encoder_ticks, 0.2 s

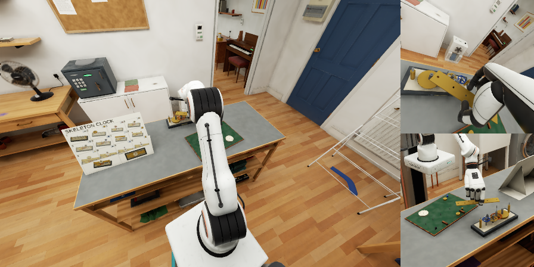R joints 18 39 79 -34 34 31, 779 -262 129, -1 1 -100, 78 -63 -2, 20, tips 24 38 156, 24 94 157, 9 64 89, -15 61 79, -32 60 72. Torso joints 535. Camera 12 113 783, 60 -36 -72, -52 -86 0
2253,2496,2947,1659,2440,2397,20,24,38,156,24,94,157,9,64,89,-15,61,79,-32,60,72,535

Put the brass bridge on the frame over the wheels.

2258,2522,2898,1797,2415,2202,5,26,63,144,28,71,146,9,64,89,-15,61,79,-31,59,72,535
